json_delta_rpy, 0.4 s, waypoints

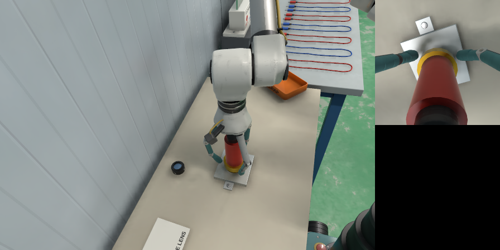R 401 -37 36, 0 0 -100, 61 -79 0, 63, tips 0 -38 200, 33 19 199, -33 19 199. Camera 308 371 614, 32 -63 -71, -94 -31 -15

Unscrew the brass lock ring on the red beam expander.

{"arm": {"position": {"x": -0.3, "y": 0.3, "z": 0.3}, "rotation": {"roll": 0.1, "pitch": -0.1, "yaw": 3.0}, "grip": 0.29, "thumb": {"thumb_x": 0.0, "thumb_y": 6.6, "thumb_z": 0.0}, "index": {"index_x": -4.0, "index_y": -2.0, "index_z": 0.0}, "middle": {"middle_x": 4.0, "middle_y": -2.0, "middle_z": 0.0}}}
